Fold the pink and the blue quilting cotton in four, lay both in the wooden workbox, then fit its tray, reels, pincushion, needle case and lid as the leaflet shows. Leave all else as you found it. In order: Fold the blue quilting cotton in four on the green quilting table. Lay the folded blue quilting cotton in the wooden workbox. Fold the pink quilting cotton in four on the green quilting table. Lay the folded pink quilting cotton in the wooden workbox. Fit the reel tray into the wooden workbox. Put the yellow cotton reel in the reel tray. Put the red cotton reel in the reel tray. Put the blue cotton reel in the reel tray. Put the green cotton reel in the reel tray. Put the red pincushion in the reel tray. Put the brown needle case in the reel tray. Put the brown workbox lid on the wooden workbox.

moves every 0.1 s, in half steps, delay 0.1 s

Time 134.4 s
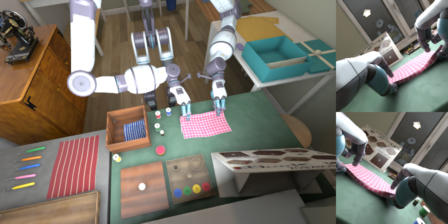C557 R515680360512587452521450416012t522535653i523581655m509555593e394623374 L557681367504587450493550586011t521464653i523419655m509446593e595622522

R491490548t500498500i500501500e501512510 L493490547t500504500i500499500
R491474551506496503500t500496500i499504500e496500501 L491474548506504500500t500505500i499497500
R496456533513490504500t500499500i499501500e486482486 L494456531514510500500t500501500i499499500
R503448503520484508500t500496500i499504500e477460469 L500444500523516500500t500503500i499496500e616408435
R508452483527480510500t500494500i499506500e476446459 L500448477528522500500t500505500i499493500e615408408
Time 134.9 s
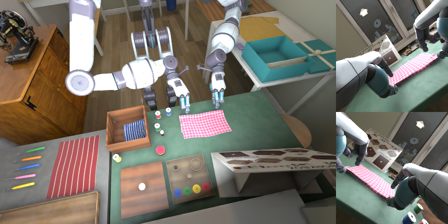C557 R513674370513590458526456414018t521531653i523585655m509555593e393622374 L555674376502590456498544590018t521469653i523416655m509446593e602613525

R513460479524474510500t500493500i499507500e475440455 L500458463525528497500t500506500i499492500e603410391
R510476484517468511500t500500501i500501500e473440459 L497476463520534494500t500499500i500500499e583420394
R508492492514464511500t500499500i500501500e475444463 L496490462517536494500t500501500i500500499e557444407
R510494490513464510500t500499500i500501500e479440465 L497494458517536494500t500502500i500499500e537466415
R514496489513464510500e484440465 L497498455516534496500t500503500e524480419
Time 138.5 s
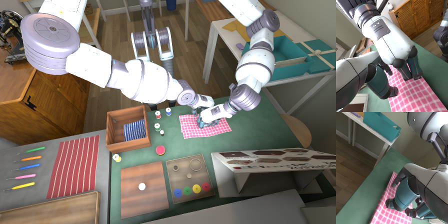C557 R536679363500600500599500516027t521525653i522591655m509555593e421555339 L540680344500600500599500516027t521474653i522409655m509446593e613608444

R500528500e487542507 L501528499
R501520499e496526504 L500520500
R501512501e500512503 L501514501
Re499508501
hold
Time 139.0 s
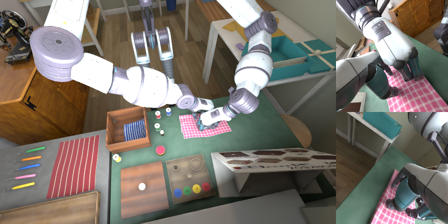C557 R537684362500600500599500516027t521525653i522590655m509555593e420564340 L540683343500600499599500516027t521475653i522410654m509446593e612610444

Rt501501500
Rt501502500i500499500 Lt501498500i500501500
Rt501503500i500497500 Li500502500
R499508499t501509499i501491499m500499497 L501512501t501491499i501508499m500500498
Rt502515497i502485497m500499496 Lt501484497i502515497m500501496
Rt502519496i503481496 Lt502479496i503520496
Rt502518496i503483496m500500496 Lt502480495i503519495m500500496
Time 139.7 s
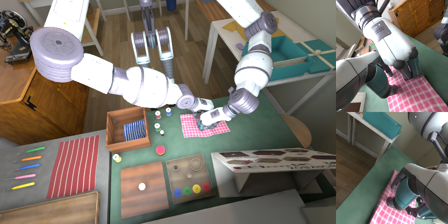C557 R537684362500600500599500516012t521535652i523580653m509554589e419564340 L540684343500600500599500516012t522465652i523420653m509446590e612610444

Rt501515497i502487497m500500496 Lt502484496i502514496m500500496
Rm500500496 Lt501491498i501507498m500500496
R500502500m500500496 Li501505499m500500496
Rt500504499i500496499m500500496 Lt500494499i501506499m500500496
Rt500505499i500495499m500500496 Lt500492498i501508498m500500496
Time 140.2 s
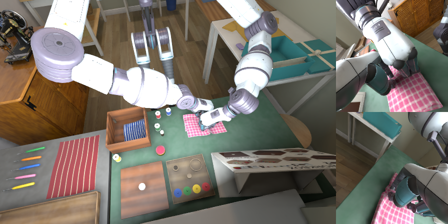C557 R537685362500600500599500516000t523548649i525569651m509554583e419564340 L540684344500600500599500516000t523451649i525431651m509446584e612610444

Ri501495499 L500506500i501509498m500500497
Rt500508498i501492498m500501498 Lt501489497i502512497m500499498
Rt501513496i502488496 Lt501486496i502513496m500499498
Rt501514495i502486495m500502499 Lt501484495i503514495m500498498
Rt502516495i503485495m500501499 Lt501483494i503515494
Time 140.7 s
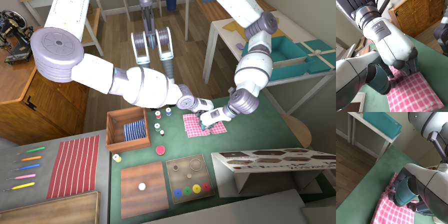C557 R537685362500600500599500516000t522548650i525568652m509555580e419564340 L540684343500600500599500516000t523452650i525432652m509445579e612610444

Ri503484494 Lt501483494i503516494
Rt502517494i503484494
R500506500t501518493i502483493 Li501517493
Lt500482493
Ri503482493
Li503517493
Rt502519493
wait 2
R501488499t502520493 L500490500
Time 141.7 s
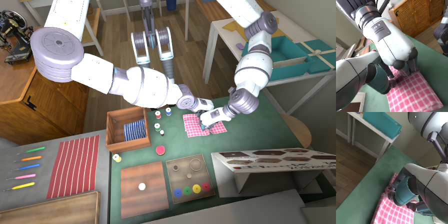C557 R537684362500600500599500516000t522548651i525567653m509556579e419564340 L540684343500600500599500516000t523452651i525432652m509444578e612610444

R503466497i504482492 L497468500
R506444497i504481492e496458493 L497446500
R503434500e496448493 L496434501
R501428501t500519492e493444493 L497428503
R501428501i499480491e492444494 L499428501
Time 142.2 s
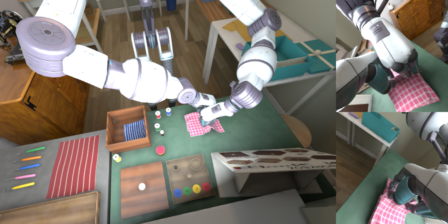C557 R538672362500600500599500516000t524549652i530567653m509556579e418557339 L539672344500600499599500516000t523451651i525432653m509444578e614606444

R499454501e496462496 L500454500
R500484500t502520492e500484497
Re501500499
L501500499
hold
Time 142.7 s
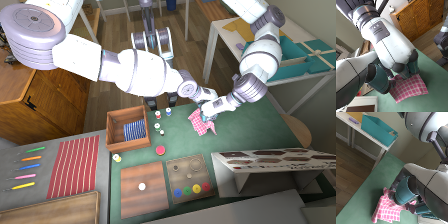C557 R538664362500600500599500516000t521549651i525568653m509556579e417550338 L539664344500600500599500516000t523451651i525432653m509444578e616603443

hold
R499502501 L497502503
hold
hold
hold
R501502501
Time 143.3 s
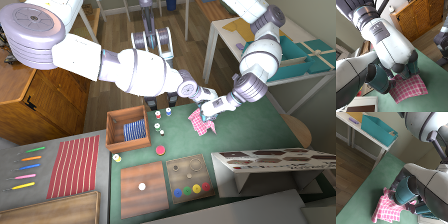C557 R537664362500600500599500516000t521549651i525568653m509556579e417549338 L539664344500600500599500516000t523451651i525432653m509444578e616603443

hold
hold
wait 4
R500456500 L500456500
R497412500e486432497 L497412500
R490388499e477410500 L490388499
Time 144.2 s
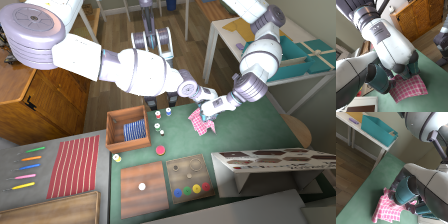C557 R538662362500600500599500516000t521549651i525568653m509556579e416548338 L539662344500600500599500516000t523451651i525432653m509444578e617602443

R477402503e469420503 L477402500501500499500
R446434497500500503500e445438504 L443434494501500490500
R415468491500500506500e425456507 L408470490504500482500
R393492489501500507500e412470511 L388492487506500477500
R390496486500498506500e411472516 L385494484504498479500
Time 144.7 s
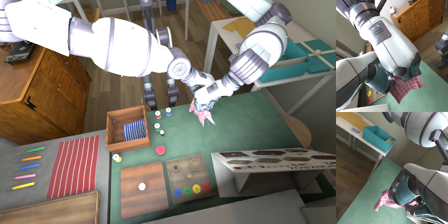C557 R527641362498600499599502516000t521549651i525568653m509556579e404530339 L528641344507600501599493516000t523451651i525432653m509444578e616598433

R391500490500498506500e412476520 L385498490504498479500
R393502494501500507500e408486524 L388502493504500479500
R394500493500500508500e394512530 L390498489501500479500
R391504490e391520535 L387504489503498480500
R391514487501498504500e388534541 L387514486503500483500
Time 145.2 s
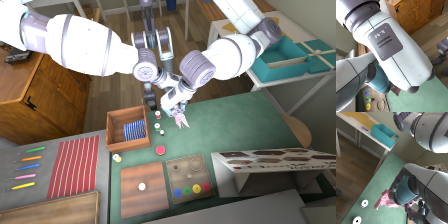C557 R499640359494600498598506516000t521549651i525568653m509556579e379526344 L500640340526596505595473516000t523451651i525432653m509444578e596601408

R395520483500498503500e390540548 L390520483501500484500
R397530484 L394528484501500487500
R400532484e405538555 L398532486501500490500
R405528484e409542559 L405528484500500494500
R411524484 L411522484
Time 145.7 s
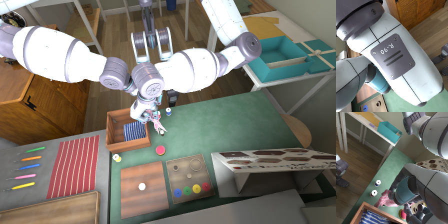C557 R470646355492600498598508517000t521549651i525568653m509556579e350536357 L472646337539592508590460516000t523451651i525432653m509444578e570604389

R418520483500500500500 L417520484
R424528486500500497500 L425528487499502504500
R435536489503500489500 L439538490497500508500
R445544490504502482500 L452544491496500513500
R453550490504502479500 L462550493496500516500
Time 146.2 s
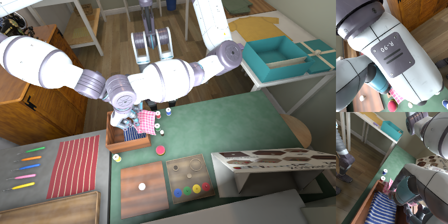C557 R449653351496600499598504518000t521549651i525568653m509556579e332544373 L451653333538592508591461516000t523451651i525432653m509444578e551608384

R458552491504500479500e465546544 L467550493496500516500
R465550493503500486500e479536530 L472548494494500517500e497528520
R470548493500500494500e489526517 L475546494496500518500
R473544493e496520510 L477542494496500518500
R473544496 L479544499496500518500
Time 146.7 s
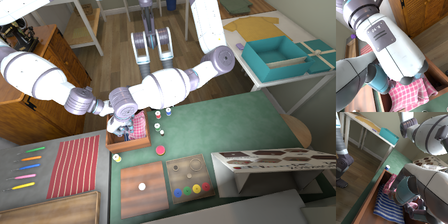C557 R439666349510599502598489517000t521549651i525568653m509556579e324554383 L441666331525597505595474517000t523451651i525432653m509444578e548615388

R483526497 L486526497
L494510500
hold
hold
hold
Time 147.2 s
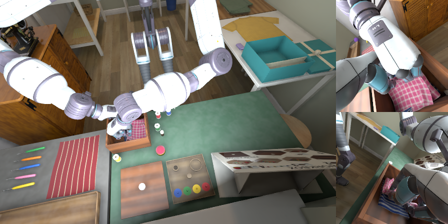C557 R436672349510599502598490517000t521549651i525568653m509556579e323557384 L437672331518598503597482517000t523451651i525432653m509444578e548619392

hold
L500500497
R501498499 L500498497
hold
hold
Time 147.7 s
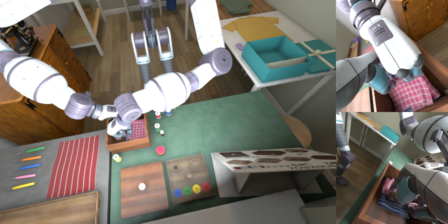C557 R436672349510599502598490517000t521549651i525568653m509556579e323557384 L437672330518598503597482517000t523451651i525432653m509444578e548619392

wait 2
Rt503519493i503481492 Lt501483494m500500501
Rt502510497i502490496m500499503 Lt500491497i501509497m500500502
Rt501496500i500503500m500499505 Lt499504501i499497501m500502509
Rt501488502i499511502m499499512 Lt498511502i498490502m500501508
Rt500487502i498512502m499500511 Lt498512502i498488502
Lm500500503
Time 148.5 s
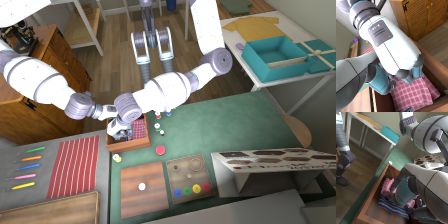C557 R436672349510599502598490517001t522542652i524574654m509554588e323557383 L437671330518598503597482517002t522458652i524426654m509445586e548619392

Rt500497500i499503500 Lt500503501i500497501m500500503
Rm500500501
Ri500499500 Li500501500m500500503
hold
Lm500500503
hold
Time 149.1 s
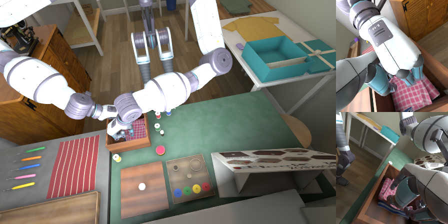C557 R436672349510599502598490517009t522537653i523579655m508555593e323557383 L437671330518598503597482517009t521463654i523421655m509446592e548619392

hold
R500458500499500507500 L503458500499500513500
R500416500499500513500t500499501i500501500e489444503 L507416501497500523500t500501500i500499500
R490398496497504514500e480432514 L524398504494496525500
R472416494499510513500t500499500i500502500 L542416511496492521500
R446442483500518508500t500496500i499504500 L568444514497482511500t500504500i499496500
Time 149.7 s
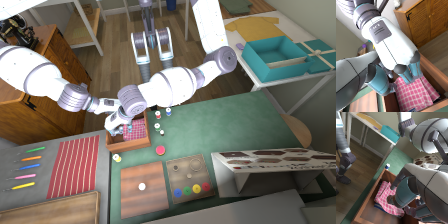C557 R435658348504600500599496516010t521536654i523579655m508555593e321548385 L439658331505600501598495518010t521464654i523420655m509445593e555619394

R424468475500524503500t500500499i499500500 L586470516500476503500t501500500i500499500
R414482473501526501500t500497500i499503500 L598486518501472501500t501503500i500497500
R418484475500526500500t500495500i499505500e463490565 L595486518500474500500t500505500i499495500
R451490484500516500500e477494542 L564492513501484499500
R483498494e492500517 L524498504501494499500
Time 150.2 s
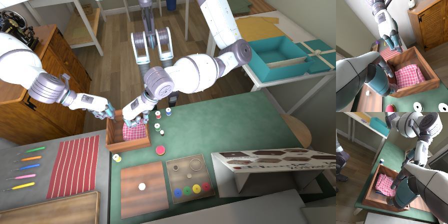C557 R416649343500600500600500496016t521533653i523583655m508555593e310543402 L460648335499600499592501538016t521467654i523416655m509445593e575620406

Re499500501
L499506499
hold
R500496500
hold
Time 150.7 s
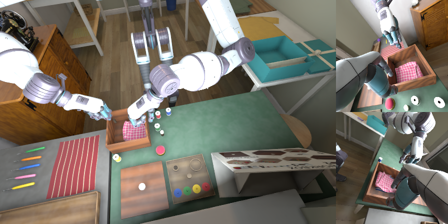C557 R414648341500600500600500493020t521530653i522586655m508555593e309544404 L463648335500600500591500541021t521471654i522413655m509445593e578619408

R500500503
L500500500
hold
L501500501
hold
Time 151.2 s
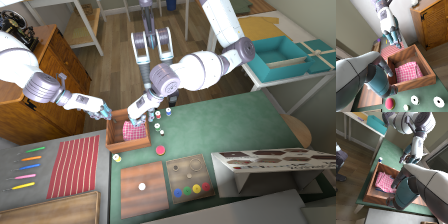C557 R414648342500600500600500493021t521530653i522586655m508555593e309544404 L463648335500600500591500540021t521471654i522413655m509445593e578619408

hold
Rt500498500i500503500m500500501
Rt500489502i500513502m499501513
Rt500475502i505527502m499512538
Rt501468500i509533499m499546555
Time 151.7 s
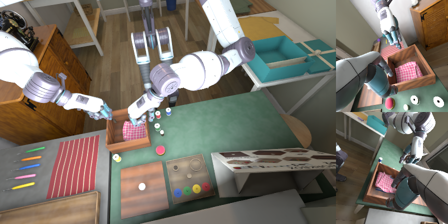C557 R414648342500600500600500493031t521523655i522595657m508554601e309544404 L463648336500600500591500540021t521471654i522413655m509445593e578619408

Rt501469497i508524497m501571545
Rt500479496i507516496m502561521
Ri504508498m502529502
Ri502504500m501511500
Rt500499500
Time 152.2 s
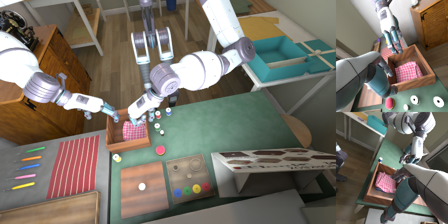C557 R414648342500600500600500493119t521487652i534629654m509626654e309544404 L463648336500600500591500540021t521471654i522413655m509445593e578619408

Ri500501500
Rm500501500
hold
R521498487500508500500t500504501i500496501m500496499 L523500508500494500500
R557498463500520500500t500503501i500498501m500498500 L565500523500484500500
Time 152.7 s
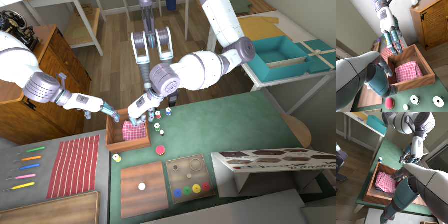C557 R414648342500600500600500493119t521486652i534630654m509630655e309544404 L464648336500600500591500541021t521471654i522413655m509445593e578619408

R588500446500526500500t500512503i500493502m500493500e547486417 L600500533500478500500
R599500441500528500500t500505501i500497500m500498500e559484407 L615500535500476500500
R600498439499530501500t500505500i500494500m500495500 L612502535501476501500
R596496441497530500500i500498499m500495500 L606498535500476500500
R593500441499530499500t500504499i500496499m500492500 L605502540500476500500
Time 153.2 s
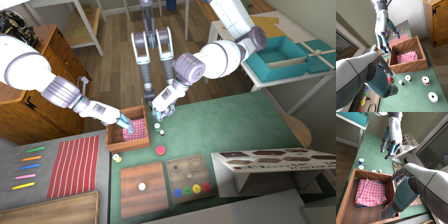C557 R437648328499600501595501468106t522496654i534621655m509623654e321541384 L490648344500600500581501558021t521471654i522413655m509445593e596617426

R595498439499530499500i500496500m500495500 L607500537500476500500
R596498441497530500500t500506500i500493500m500494500 L609500535501476499500e572456586
R598498439497530500500t500506500i500494500m500495500 L609500535501476499500e569450586
R596500438497530500500t500508500i500492500m500492500 L609500535500476500500e565444588
R595500439497530500500t500505500m500491500 L607502537500476500500
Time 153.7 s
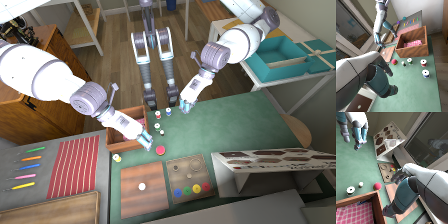C557 R462648312500600502583501444090t522503653i533613654m509614654e340545365 L518648354500600500566500575021t521471654i522413655m509445593e615607450

R595498439496530499500t500506500i500493500m500490500e583532448 L606498535500476500500
R595498439496530499500t500508500i500495500m500495500e591528449 L609498535500474500500
R596498438497530500500t500510500i500493500m500495500 L609500535501474499500
R596502441497530500500t500511500i500491500m500495500 L607502537501476499500
R595504439497532500500t500510500i500490500m500492500 L607500534500476500500
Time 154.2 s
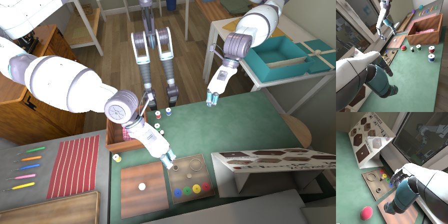C557 R487648296500600502565501424067t522515653i533603655m509602655e363553351 L547648363500600500547500588021t521471654i522413655m509445593e630588473

R593514441497534500500t500509500i500489500m500490500e612530465 L607500537500476500500
R582530446496530501500t500508500i500495500m500489500 L607500537500476500500
R565552458496520501500t499502500i500495500m500495500 L609498535500476500500
R542574472497512500500t499502500i500496500m500496500 L585500528500482500500
R523586483t500501500i500498500e547552501 L540498514500490500500
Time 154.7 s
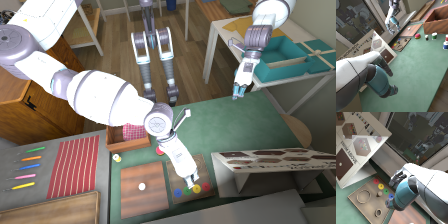C557 R507655284500600501546501411044t522526653i533592655m509590655e390562343 L573648372500600500528500596021t521471654i522413655m509445593e638558489

R507572493t501508499i500497500m500495499
R501536496t500501500i500499500m500499500
R499508499m500501500
hold
Rt500499500
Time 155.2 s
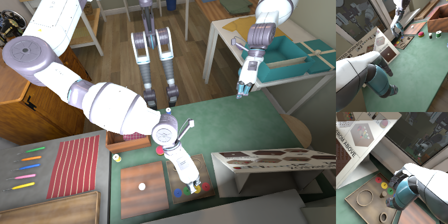C557 R510668281500600500544500410039t522528653i533588655m509588654e397570343 L578648373500600500524500597021t521471654i522413655m509445593e639552491

hold
hold
R499502496 L500502497
L500502497
hold
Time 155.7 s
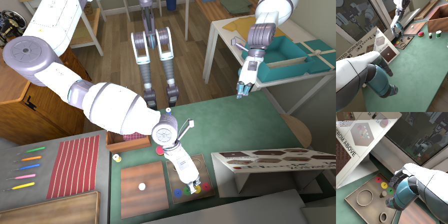C557 R509668281500600500543500410040t522528653i533588655m509588654e397570343 L578648373500600500524500597021t521471654i522413655m509445593e639552491

hold
hold
R510512504
R518526507
R520536508
R514536506
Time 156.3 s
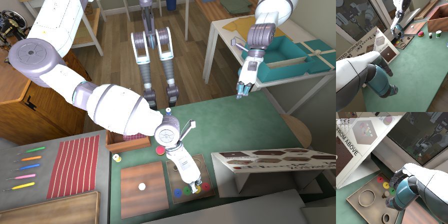C557 R512672282500600500544500410040t522528653i533588655m509588654e399572343 L578648373500600500524500597021t521471654i522413655m509445593e639552491

R506534503
R501530501e511512503
R500520503e508504500
R500508500e503502500
hold
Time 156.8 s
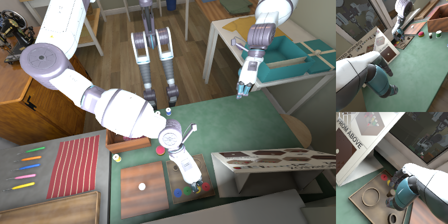C557 R513679283500600500544500410040t522528653i533588655m509588654e402576344 L578648373500600500524500597021t521471654i522413655m509445593e639552491

Rt500501500i500499500m500498500
Rt500505500i500495500m500495500
hold
Rt500504500i500495500m500495500
Rt500504500i500495500m500495500
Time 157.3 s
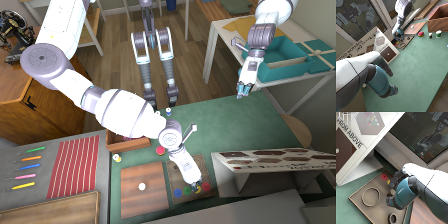C557 R513679283500600500544500410031t522532653i533583655m509584654e402577344 L578648373500600500524500597021t521471654i522413655m509445593e639552491

Ri500495500m500495500
Rt500504500i500495500m500495500
Rt500504500i500495500m500495500
Rt500504500i500495500m500495500
Rt499504500i500495500m500495500
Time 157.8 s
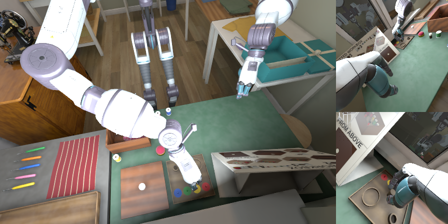C557 R513679283500600500544500410018t522537653i533576655m509576655e402577344 L578648373500600500524500597021t521471654i522413655m509445593e639552491

Rt499504500i500495500m500499500
Rt500499500i500495500
Rt500503499i500499499m500497499
Rt501508498i499497499m500494498
Rt501512497i499497498m500494497
Rt501511497m499495498
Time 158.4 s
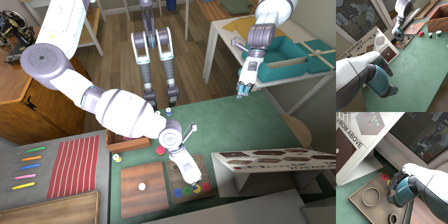C557 R513679283500600500544500410013t522539653i533571655m509574655e402577344 L578648373500600500524500597021t521471654i522413655m509445593e639552491

Ri499496499m499494498
hold
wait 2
R500454500
R499406501e476446487
R494378503t500510497i499495498e467428484
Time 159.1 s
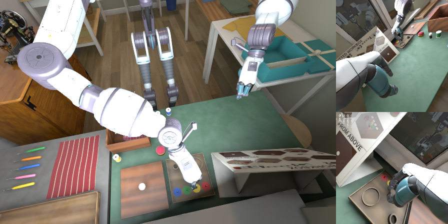C557 R513673283500600500543500410012t522540653i533571655m509573655e401576344 L578648373500600500524500597021t521471654i522413655m509445593e639552491

R483388514t500512497m500493497e460434492
R460408528t500513497i499494498e438446500
R436424538t501514496i499494498m500492497e418452508
R415460554501500501500e405470518
R405480558e401482528
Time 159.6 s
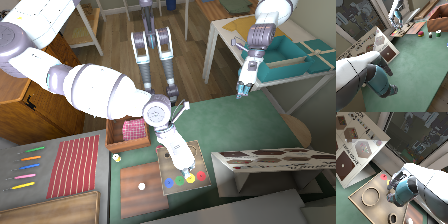C557 R503649289500600499543499410011t522541653i534571655m509573655e387560343 L578648373499600500524500597021t521471654i522413655m509445593e639552491

R402492561e400490535
R402498564e402494541
R402500564e404492545
R402500561e405490549
R402500561e408490555
